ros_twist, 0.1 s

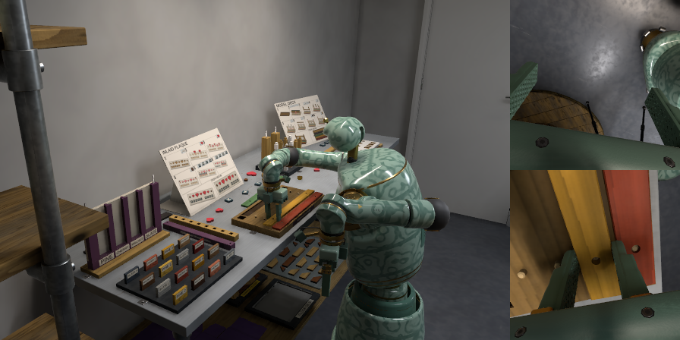R 448 89 49, -7 0 -100, -96 27 7, 34. L 175 563 123, 0 0 -100, 0 -100 0, 110. Base. Camera 77 1639 839, 26 -90 -35, -96 -28 0

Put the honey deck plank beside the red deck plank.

right_twist: {linear: {x: 0.000, y: 0.000, z: 0.000}, angular: {x: 0.02, y: -0.01, z: 0.00}}
right_gripper: {position: 0.044}
left_twist: {linear: {x: 0.000, y: 0.000, z: 0.000}, angular: {x: 0.00, y: 0.00, z: 0.00}}
left_gripper: {position: 0.110}
cmd_vel: {linear: {x: 0.000, y: 0.000}, angular: {z: 0.00}}
